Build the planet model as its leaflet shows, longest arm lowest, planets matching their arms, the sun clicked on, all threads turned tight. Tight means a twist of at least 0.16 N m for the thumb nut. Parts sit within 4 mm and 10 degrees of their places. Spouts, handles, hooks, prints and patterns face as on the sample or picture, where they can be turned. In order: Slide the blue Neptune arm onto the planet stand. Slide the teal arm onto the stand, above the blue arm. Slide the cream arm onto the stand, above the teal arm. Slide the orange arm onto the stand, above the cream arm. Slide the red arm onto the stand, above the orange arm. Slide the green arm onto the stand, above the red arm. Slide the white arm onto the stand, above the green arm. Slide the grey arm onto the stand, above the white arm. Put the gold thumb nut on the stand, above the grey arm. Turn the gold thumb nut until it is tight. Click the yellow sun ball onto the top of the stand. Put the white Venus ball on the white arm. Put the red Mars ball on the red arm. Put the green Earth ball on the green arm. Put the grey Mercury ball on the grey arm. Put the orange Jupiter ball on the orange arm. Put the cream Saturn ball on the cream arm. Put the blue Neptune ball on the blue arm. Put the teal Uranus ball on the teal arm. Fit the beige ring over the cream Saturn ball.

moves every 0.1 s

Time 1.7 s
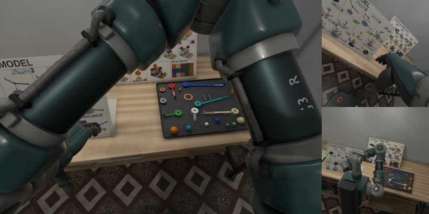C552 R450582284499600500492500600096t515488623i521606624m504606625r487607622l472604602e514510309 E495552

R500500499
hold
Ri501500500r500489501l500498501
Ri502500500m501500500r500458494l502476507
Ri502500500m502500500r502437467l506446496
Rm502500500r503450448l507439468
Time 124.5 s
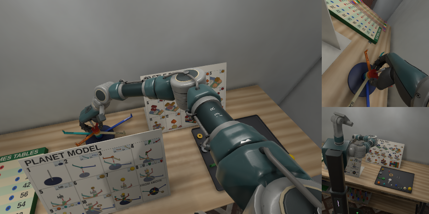C550 R420649349499600497401499485031t514523624i523569625m506570625r490543556l478542551e518575333 E476550

R499497498t501498500i500502500r500498504l501498503
R500491498501500500500i500502500r500497505l501498506
R501484498503500500500i500502500m501501500r500499506l500500504
R500476498504500500500l500499502
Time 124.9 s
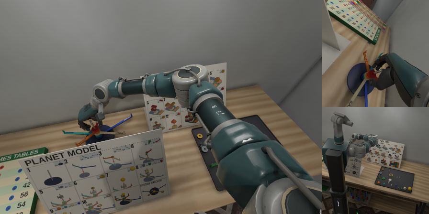C550 R420645349499600500401499485035t514522624i523571625m506571625r490541562l478540556e519573333 E476550

R500472497504500500500r500501503l500500502
R500467498503500500500r500500502e505477505
R500463498r500500502e506475504
R503463498l500500501e507477504
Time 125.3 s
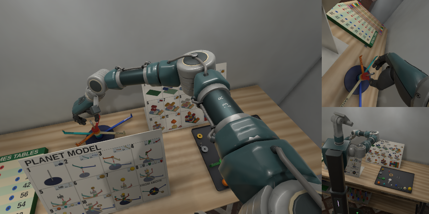C550 R420632349499600503401499485035t514522624i523572625m507572625r490541565l478540558e521564335 E476550

R510470497r500499501
R522478495
R536484492499500500500l501500501
R548490490
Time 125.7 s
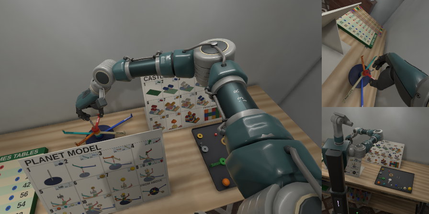C550 R431623347499600503401499485035t514522624i523572625m507572625r490540566l479540559e531557337 E476550

R553495490498500499500l501499501e551493498
R551500489e549496495
R546503490498500499500e544499493
R537506491e535501493
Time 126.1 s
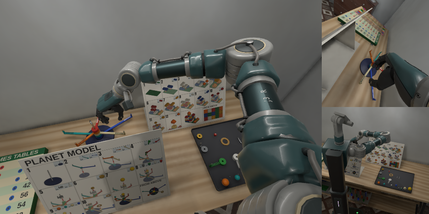C550 R450624344499600501401499485035t514522624i523572625m507572625r490540566l479539560e550555335 E476550

R524507494
R511507496
R503504498
hold
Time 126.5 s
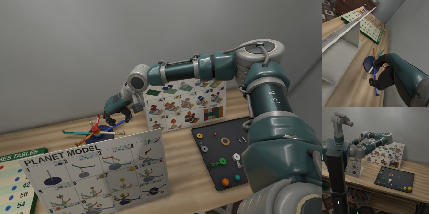C550 R455626343500600500401500485035t514522624i523572625m507572625r490540566l479539560e556555334 E476550

R500499499
hold
B500500499
B500503491
B499509476
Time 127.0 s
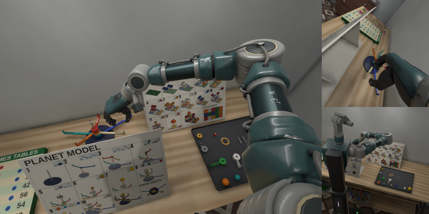C550 R455626343500600500401500485035t514522624i523572625m507572625r490540566l479539560e556555334 E476550

B499516457
B498522441
B498526431
B498528426
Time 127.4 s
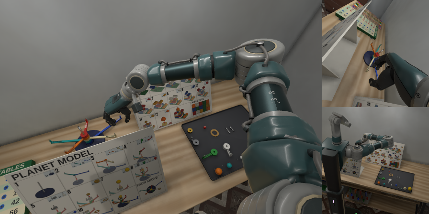C550 R455625343500600501401500485035t514522624i523572625m507572625r490540566l479539560e556555334 E476550

B499528427
B499525433
B499521444
B499515459
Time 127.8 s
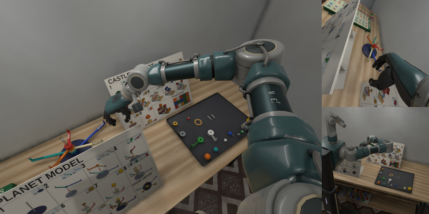C550 R455626343500600500401500485035t514522624i523572625m507572625r490540566l479539560e557555334 E476550

B499509477
hold
hold
hold
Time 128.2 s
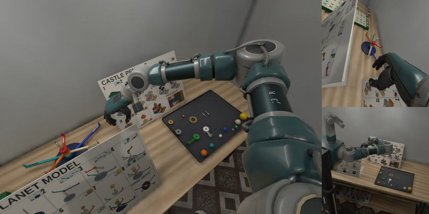C550 R456626343500600500401500485035t514522624i523572625m507572625r490540566l479539560e557555334 E476550

hold
hold
R502497498500503500500
R507495499500506500500
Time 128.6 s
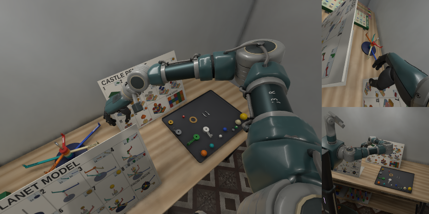C550 R456625343500600500401500486035t514522624i523572625m507572625r490540566l479539560e557555334 E476550

R516497500500512500500
R523501500500516500500
R527505500500519500500
R528507500500520500500
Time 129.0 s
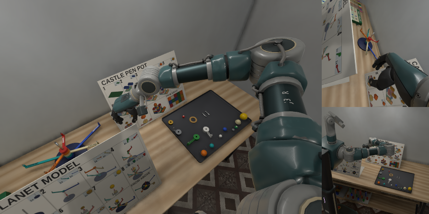C550 R464625343499600500400499506035t514522624i523572625m507572625r490540566l479539560e565552331 E476550

R529509500500521499500
R530509500500521499500
R532510500500521499500
R533511501500521500500
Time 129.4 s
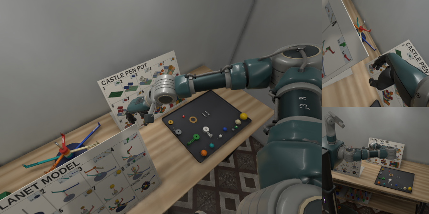C550 R476629344500600500406500534035t514522624i523572625m507572625r490540566l479539560e576554325 E476550

R534511501501521500500e527507482
R536513501501521500500
R537513501500521499500
R539515501500521499500
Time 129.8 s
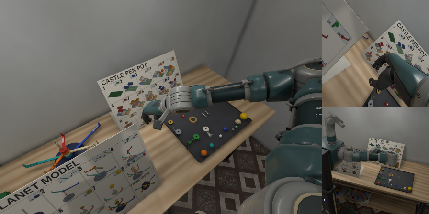C550 R490634345500600500420500560035t514522624i523572625m507572625r490540566l479539560e587557318 E476550

R541516501500521500500
R545517502500521500500
R548519502500521500500
R551521502500520499500
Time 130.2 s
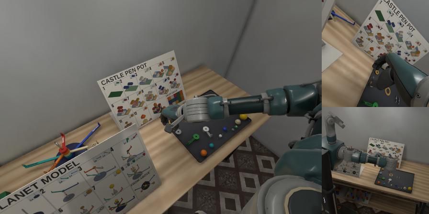C550 R508641347499600500440500580035t514522624i523572625m507572625r490540566l479539560e597560308 E476550

R553523502500519499500
R553523503500517499500
R550524502501514500500
R544523501501511500500
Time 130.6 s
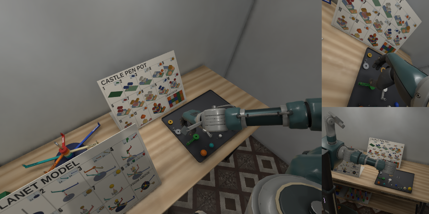C550 R529651348500600500461500592035t514522624i523572625m507572625r490540566l479539560e605559298 E476550

R532521500500508500500
R518517500
R507510500500502499500
hold
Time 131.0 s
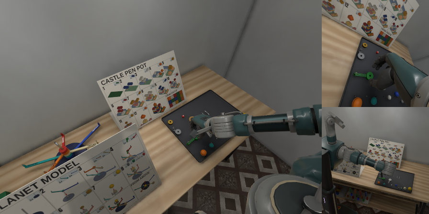C550 R538658349500600500468500595035t514522624i523572625m507572625r490540566l479539560e606559295 E476550

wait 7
R499499499
hold
hold
R501506500
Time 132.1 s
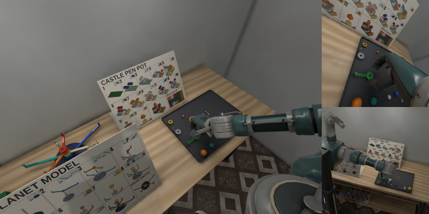C550 R538658349500600500468500595035t514522624i523572625m507572625r490540566l479539560e606559295 E476550

R503513500
R504520499
R503521498e493505510
R501518498
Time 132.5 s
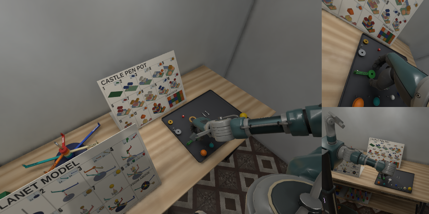C550 R540665349500600500468500595035t514522624i523572625m507572625r490540566l479539560e604562298 E476550

R499512499
R500507499
hold
R500499499
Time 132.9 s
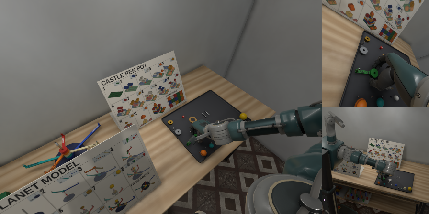C550 R540669349500600500468500595035t514522624i523572625m507572625r490540566l479539560e602563300 E476550

hold
hold
Rt501505500i500496500m500495500
hold
Ri500496500m500495500
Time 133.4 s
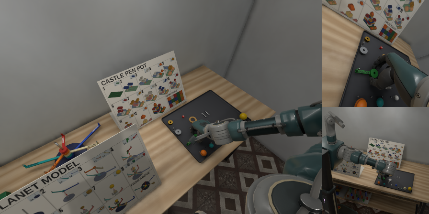C550 R540669349500600500468500595027t515526624i523568625m507568625r490540566l479539560e602563300 E476550

Rt500504500i500496500m500495500
Rt500499500i500496500m500499500
Ri500496500
Rt500503499i500501500m500497499
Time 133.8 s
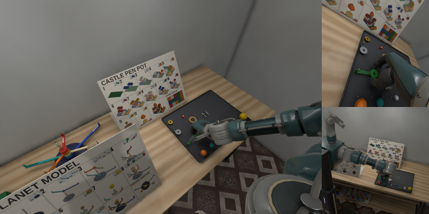C550 R540669349500600500468500595026t515524624i524565625m507567626r490540566l479539560e602563300 E476550

Rt501510498i500499499m499495498r500501499l500500499
Rr500500497l500500497
Rt501510498i499496499m500495498l501500497
Rt500510498m500494498r500500497
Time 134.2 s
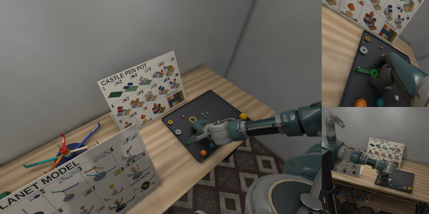C550 R540669349500600500468500595023t516527624i523565625m506566625r490540563l479539557e602563300 E476550

Ri499496499r500500497l501501497
Rr500500497
Ri500496499r500500497l500500498
Rr500500497l500500498
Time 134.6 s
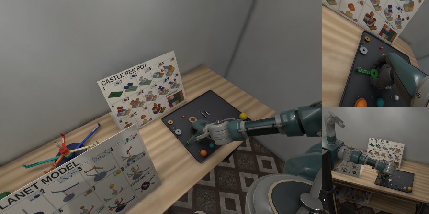C550 R540669349500600500468500595023t516527624i524565625m506566625r491540560l479540554e602563300 E476550

R499498499l500500498
R498490499r500501498l500501498
R496480501500499500500
R486470505500495500500
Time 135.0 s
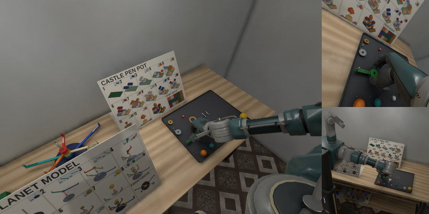C550 R539664350500600500467500595023t516527624i524565625m506566625r491541557l479540552e603562299 E476550

R475465509500492500500t500511497i499495499m500493498r499501499l500501499
R462464513500488500500t500513497
R455467515500485500500m500492497r499501499
R450470516500482501500r500502499
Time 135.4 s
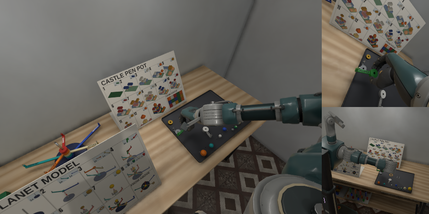C550 R524650355500600500451500587023t515528624i524565625m506566625r490542556l478541551e602560302 E476550

R448473515500481501500t500513496i499494498e478495528
R447475514500481500500
R446476514501480500500
R447478511500480500500
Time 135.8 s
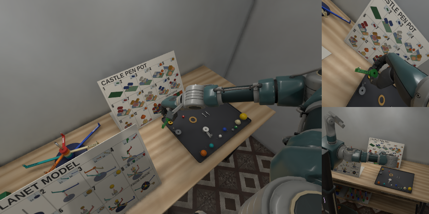C550 R503640361500600500430500571022t515528624i524565625m506565625r490543556l478541551e592558313 E476550

R448478510500480501500
R449479507500479500500
R450479506500479500500e463487526
R451480503500479500500
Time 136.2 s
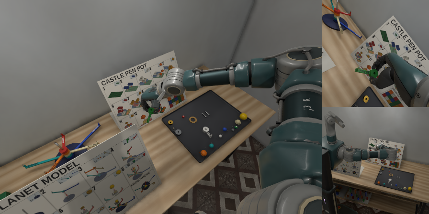C550 R483632364501600500413501549022t515528624i524565625m506565625r490543556l478541551e578554324 E476550

R453481501500479501500
R455482498500479501500
R457482497500479501500
R458482494500479500500
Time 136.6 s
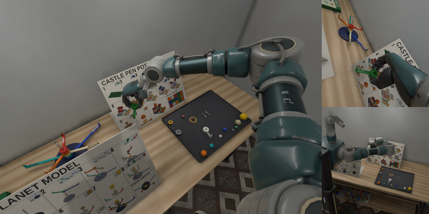C550 R465625364500600500402500522022t515528624i524565625m506565625r490543556l478541551e564552331 E476550

R459483492501479500500e466503512
R461484489501479501500e466503510
R462484488500480501500
R464485486500480500500
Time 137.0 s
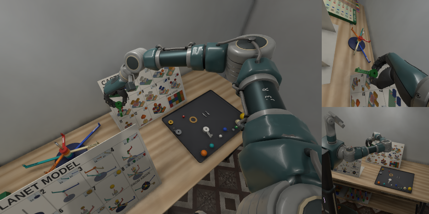C550 R450619360500600500400500493022t515528624i524565625m506565625r490543556l478541551e550553335 E476550

R466485484500479500500
R468487482500479500500
R469488480500479500500e465503502
R471490479500480500500
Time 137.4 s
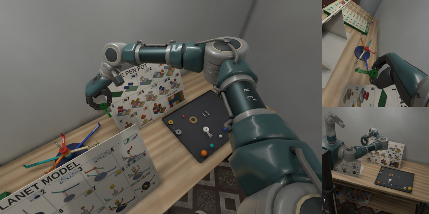C550 R437614353500600500406500465022t515528624i524565625m506565625r490543556l478541551e537555337 E476550

R475492479500482500500
R483499483500488500500
R490502489500493500500
R497504495500497500500
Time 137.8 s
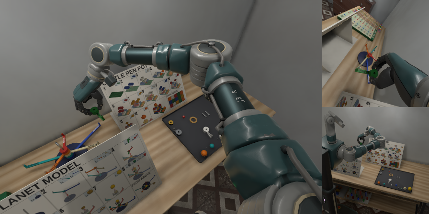C550 R431614348500600500413500451022t515528624i524565625m506565625r490543556l478541551e528557337 E476550

hold
hold
hold
hold
B500504505
